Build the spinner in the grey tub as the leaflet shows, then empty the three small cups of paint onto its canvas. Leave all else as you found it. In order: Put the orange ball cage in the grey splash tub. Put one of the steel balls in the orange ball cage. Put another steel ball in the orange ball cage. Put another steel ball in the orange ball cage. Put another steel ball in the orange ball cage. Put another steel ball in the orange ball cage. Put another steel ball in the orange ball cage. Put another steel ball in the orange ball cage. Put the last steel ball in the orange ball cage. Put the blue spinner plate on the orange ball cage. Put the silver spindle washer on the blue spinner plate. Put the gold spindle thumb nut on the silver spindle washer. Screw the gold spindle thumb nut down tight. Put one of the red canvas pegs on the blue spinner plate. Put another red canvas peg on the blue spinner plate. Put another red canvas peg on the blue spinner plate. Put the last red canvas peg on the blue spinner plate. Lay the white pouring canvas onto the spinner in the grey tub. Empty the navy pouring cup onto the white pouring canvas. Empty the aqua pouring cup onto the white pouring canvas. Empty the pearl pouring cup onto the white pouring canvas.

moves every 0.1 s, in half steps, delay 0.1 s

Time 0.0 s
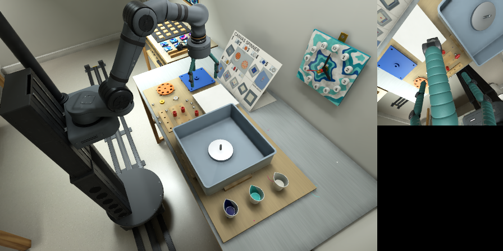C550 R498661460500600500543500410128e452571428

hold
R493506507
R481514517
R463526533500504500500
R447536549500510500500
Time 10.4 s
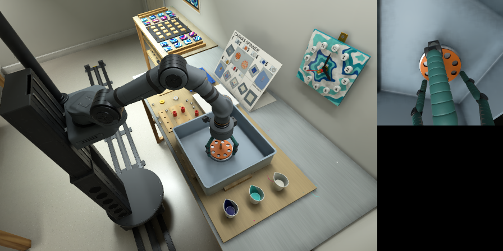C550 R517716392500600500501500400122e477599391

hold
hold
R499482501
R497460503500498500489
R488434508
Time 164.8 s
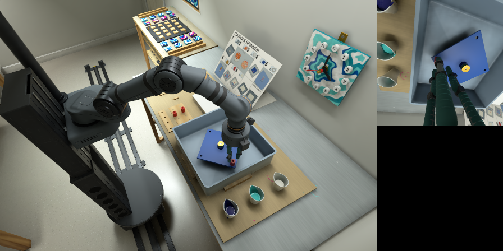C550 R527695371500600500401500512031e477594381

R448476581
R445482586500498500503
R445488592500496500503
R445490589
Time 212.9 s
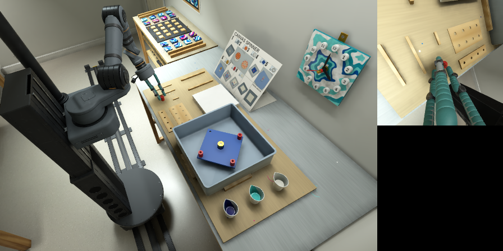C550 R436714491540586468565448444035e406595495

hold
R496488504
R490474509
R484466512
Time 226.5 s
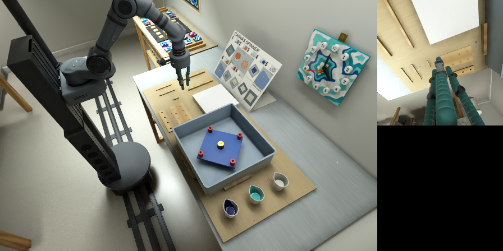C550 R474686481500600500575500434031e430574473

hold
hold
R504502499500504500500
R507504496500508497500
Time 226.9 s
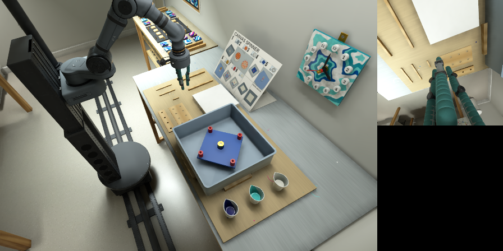C550 R474686481500600500575500434031e430574473

R513508494499514496500
R516510491499520493500
R520512490501526492500e507502507
R523514487501530492500e509502510
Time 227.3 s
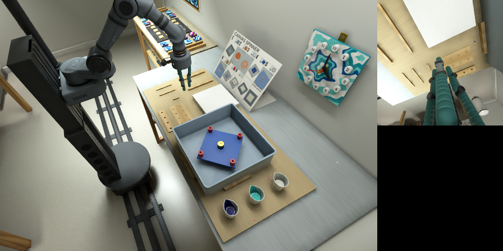C550 R476688479503600499568497427031e431575473

R525516486501534489500e509504508
R527518482501538486500e508504506
R527518479502544485500e508504509
R528516480502548485500e508506509
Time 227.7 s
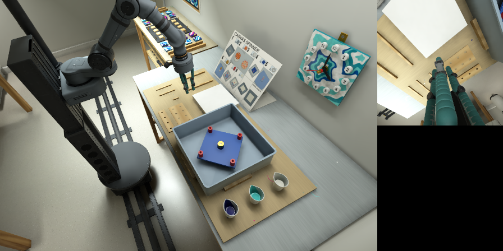C550 R482691476511599499547494412031e433576474

R528516480504550483500e505506509
R523518477507552481500e504508507
R518516476510556481500e501508507
R516514475511558479500
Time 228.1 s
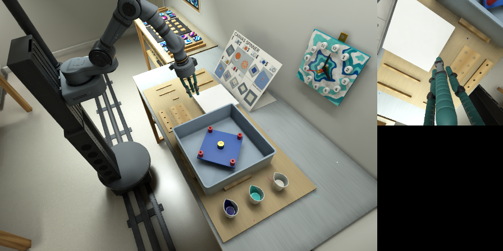C550 R487695472522597496511494401031e434578476

R513512475513558478500
R507510478514558477500
R503508479517560477500
R501508492520556474500e485512510
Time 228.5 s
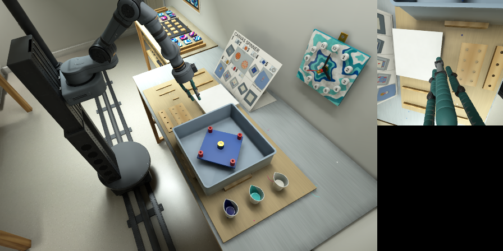C550 R490698466535593493468506406031e433579477

R503506513523548472500e480514520
R503504537524542470500e477518534
R500500548526538469500e480522534
R493498549529536469500e474520531
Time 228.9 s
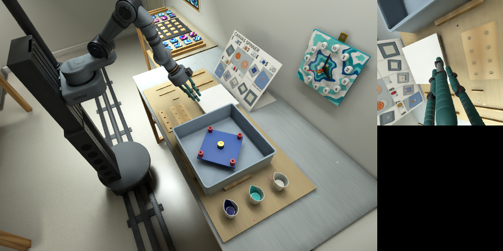C550 R491700469551586493439530426031e430583481

R489492545530532471500e474520525
R485490543531530472500e470518524
R481486539531526475500e469520517
R478486533531522478500e471516510
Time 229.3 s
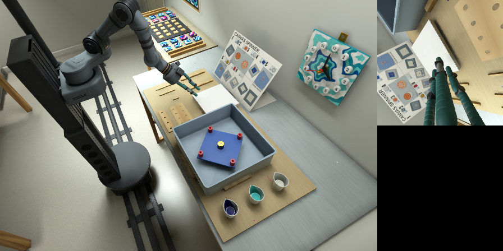C550 R489698479567574497434558452031e424587487

R479482524530520479500e470514505
R476482518528518480500e476514503
R475484517525516483500
R481482514522512486500
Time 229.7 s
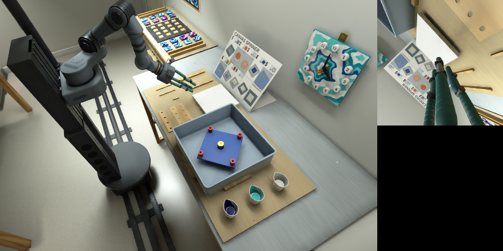C550 R484695485578563500439576478031e418590488

R481488512519510488500
R484488509516508491500
R487490506510506494500
R491494505507504496500e480504502
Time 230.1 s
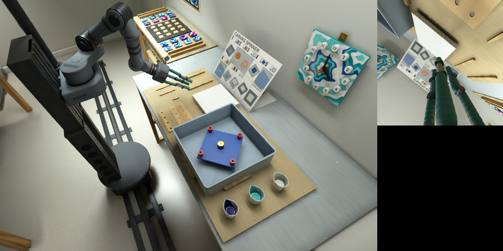C550 R479691488583555503445583494031e415592487

Re484504503
R499498501501500499500
hold
hold
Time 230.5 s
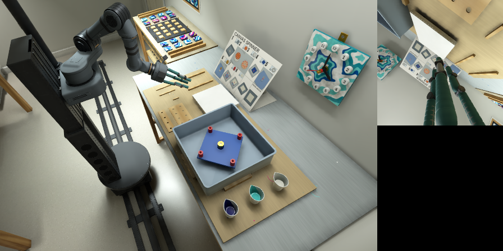C550 R478690489585553503447585498031e412592488

hold
R500516500500500500505
R500534500500500500534
R500552500
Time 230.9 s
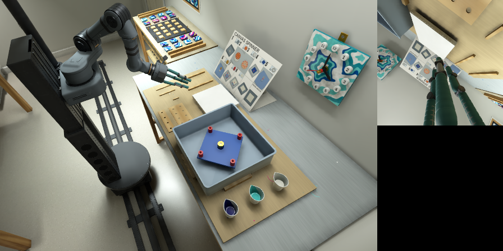C550 R478692489585553503447585498031e413594487

R500562500
R500554500
R500536500
R499518499
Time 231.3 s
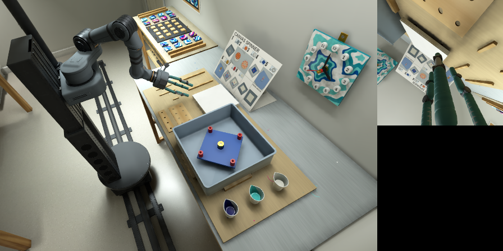C550 R478703489585553503447585498061e417605486

hold
R500500500
hold
hold
R512512495
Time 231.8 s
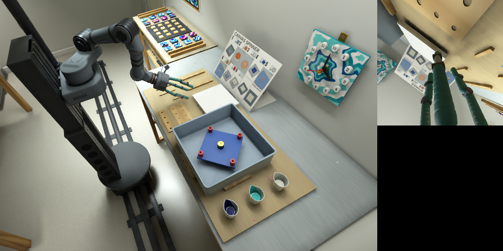C550 R478706489585553503447585498065e418608485

R523524490
R532530488
R533530489
R530522489
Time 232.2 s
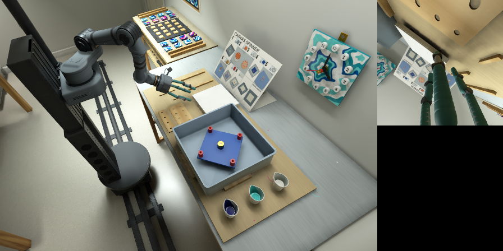C550 R483710487585553503447585498065e421612484

R526510490
R519504488500496500500
R511500485500492500500
R508500482500492500500
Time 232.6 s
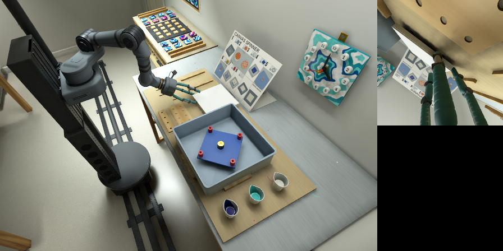C550 R488713485585553504447585497065e424615482

R510498481500492500500
R509500484500490500500
R508500482500490500500
R507500483500492500500
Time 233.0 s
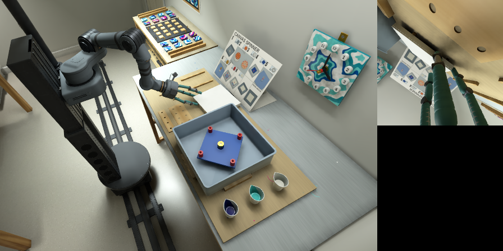C550 R490713481584553510447585494065e425615475

R504500486500492500500
R495500494
R486500499
hold
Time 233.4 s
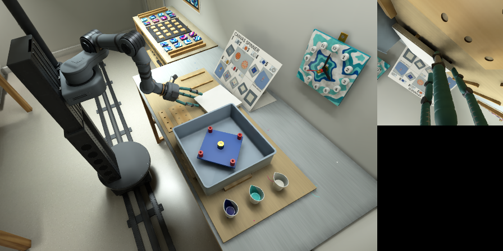C550 R491713478583553515448585491065e425615470

R496500501
hold
hold
hold
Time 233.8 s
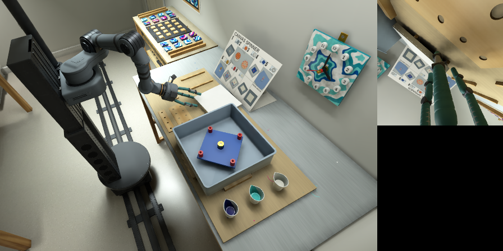C550 R489713479583553514448585491065e425615470

R501498504499504496505
R504500507499512490516
R506502510501520486500
R508500512500524482521
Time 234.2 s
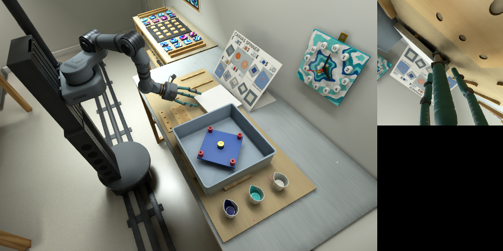C550 R490713479586550511450586493073e424617472

R509500513499528477500
R509500513499530477517
R506500513499528477500
R508500512498526480510
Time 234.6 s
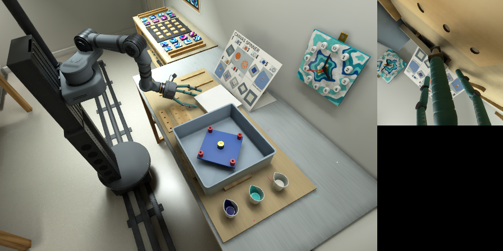C550 R492713482593537494463593501098e422627487

R511500506500520484500
R518500503501512492500
R524500494
R526500493499502499500
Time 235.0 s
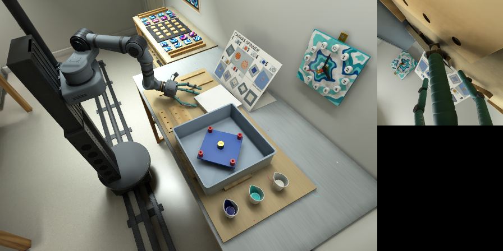C550 R494713484595526481474596505108e420635498

R524500494
R520498498499500499500
R510490499493500495500
R501486501489498494497
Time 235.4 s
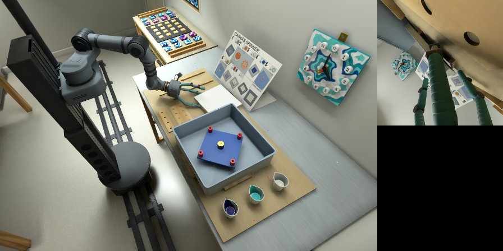C550 R499713483595525480475597505108e422635499

R497484503491498492500
R496488501492498494489
R496496496
R496500493497500497485
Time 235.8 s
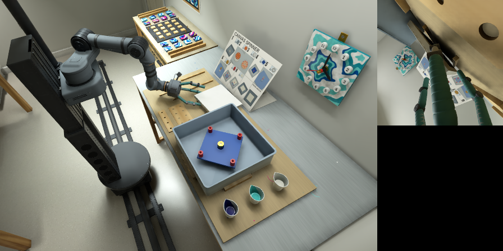C550 R499710483596520479480598498101e421637499

R495502491
R493504493500500500485
R493504493
R494504490500500500485
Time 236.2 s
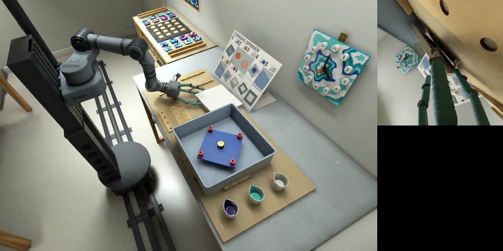C550 R498710481596518479481598497083e420638498

R494504490
R495504491500500500487
R495504491
R496502493
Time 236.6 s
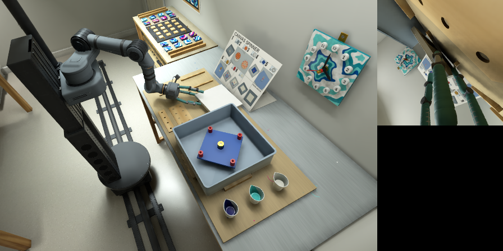C550 R496711479596518480481598497064e420639496

R498496494503500500500
R500490497507502499500
R501488499507502499500
R501490501507502499494
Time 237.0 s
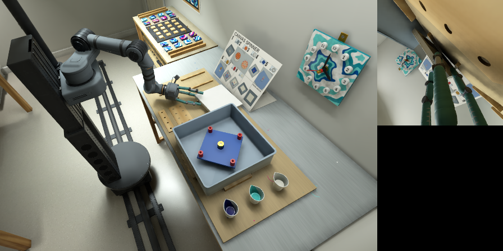C550 R496711478596519479481598500061e420638495

R501494504
R500498506503500500485
R501502507
R502504509501500499488
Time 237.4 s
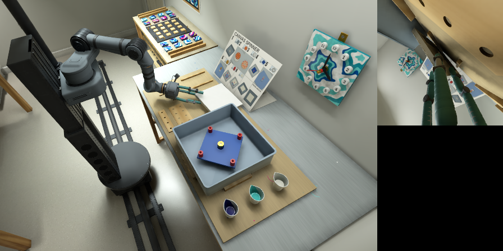C550 R496709479596519479481598504048e420636495

R501504510
R501504510500500500486
R499504508
R501504507
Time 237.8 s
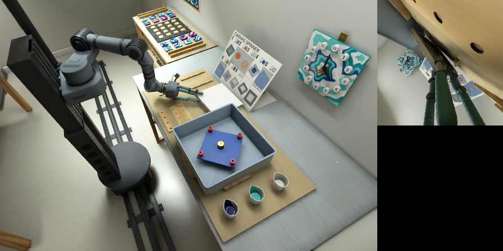C550 R496710481596519480481598504033e420637497

hold
hold
hold
R500500500500500500490
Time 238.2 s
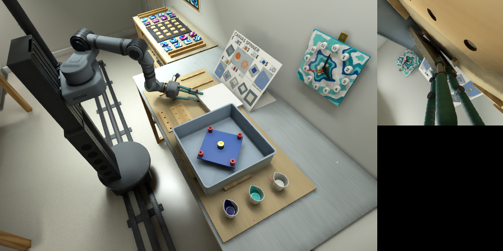C550 R497711482596519479481598504029e420638498

R500500500500500500490
R500500500500500500490
hold
hold
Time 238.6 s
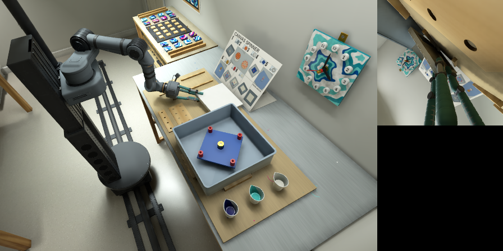C550 R497711482596519479481598504028e420638498

hold
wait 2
R496482504500500500500
R492460509500502497500
R494428511497506487500
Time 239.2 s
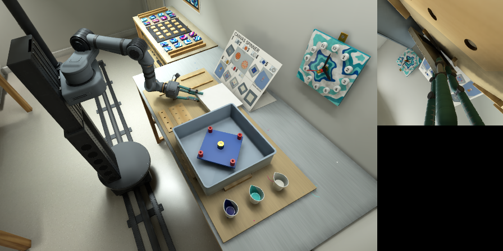C550 R496710482596520479481598504027e419637498

R493410507493512477500
R495412494492514473500
R494426476494512476500
R495456443497506484500
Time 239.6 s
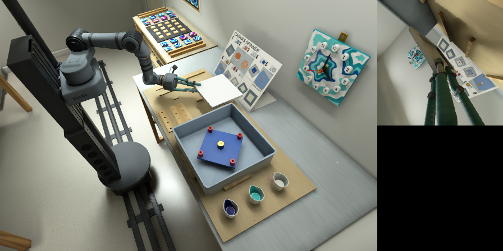C550 R494693483596507472493600502027e415630505

R495484416498502491500
R495502398499502496500
R494508393
R494508393
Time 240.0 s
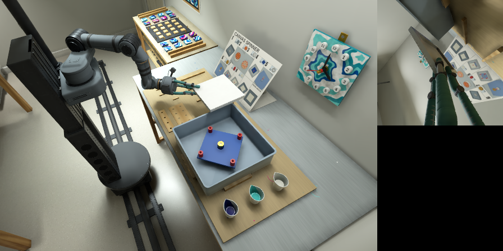C550 R493688467595500469500600500027e414630492

R495508401
R499514421e504520435
R502522445e508528455
R504526472
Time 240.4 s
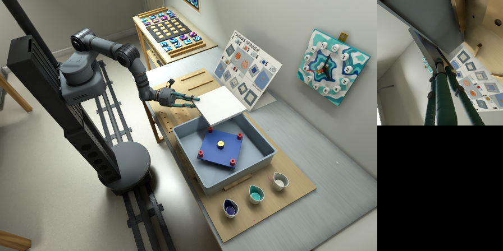C550 R493691446595500469501600500027e414633474

R503526489
R500516497
hold
hold
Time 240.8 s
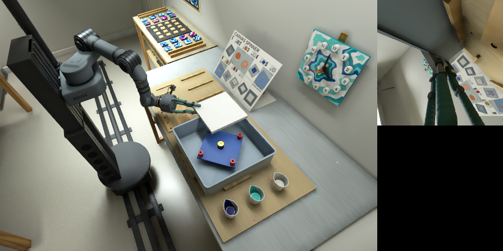C550 R493696442595499469501600500027e415638471

R500502500499500499512
hold
hold
hold
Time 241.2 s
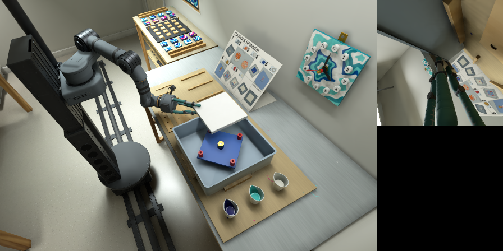C550 R493696442595499469501600499034e415639471

R500498503500502500500
R497500511500506500500
R493500522500512500506
R487502536500522500500
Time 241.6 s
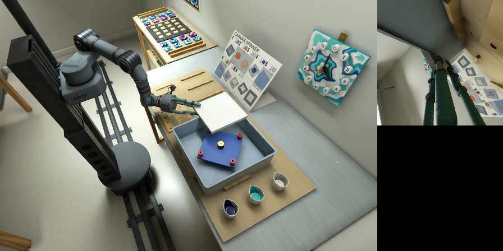C550 R493696443594498467501600499039e415639473

R482502548500530500510
R480502555500532500500
R481500551497532503500
R494500535492526509500
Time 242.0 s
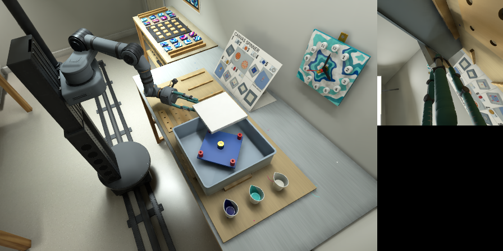C550 R490696452587499450501600499050e415639492

R507500517486520518500
R517498507480516523500
R519498507479516524500
R521496508480514526500
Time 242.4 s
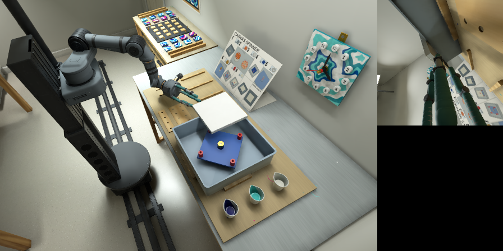C550 R490696457578502437489599490050e418637505

R521494508480514526500
R518496505480514526500
R519496507480514526500
R519496507479514524500
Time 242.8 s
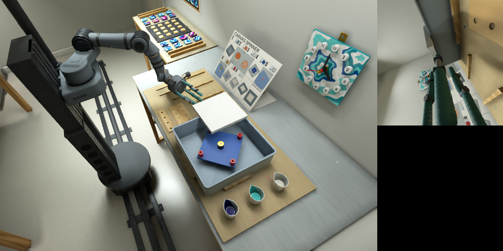C550 R494695459569506428469592477050e424635512

R519496507479514524500
R519496507480514526500
R519494507480514526500
R519494507479514524500
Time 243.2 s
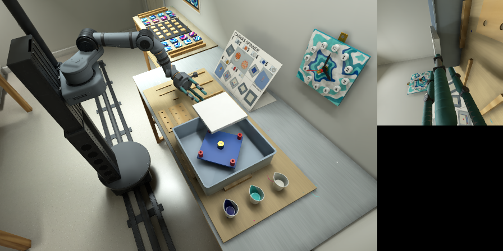C550 R499694460560506420449580468050e429637517

R519496507479514524500
R519496507480512526500
R519494507482512524500
R517496504483510520500
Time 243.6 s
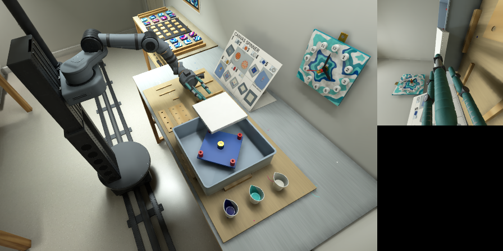C550 R503693462550503413432563463050e433642520

R514498498488508516500
R517498483492504509500
R519498470496502504497
R518500466
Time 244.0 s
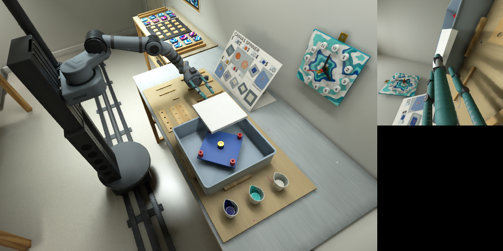C550 R506692461544500410423551462050e436647519

R516500473
R509500484
hold
hold
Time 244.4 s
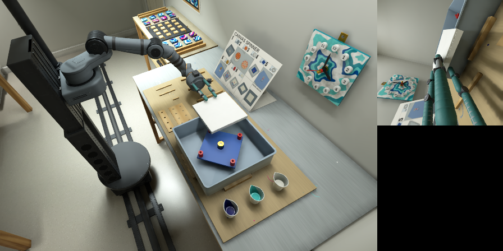C550 R509692455543500410422550462047e439649515

hold
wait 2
R500500500500500500474
hold
hold
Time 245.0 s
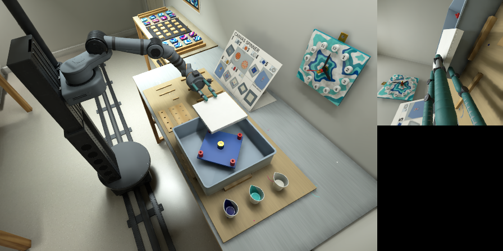C550 R509692455544500410422550462046e439648515

hold
hold
hold
hold
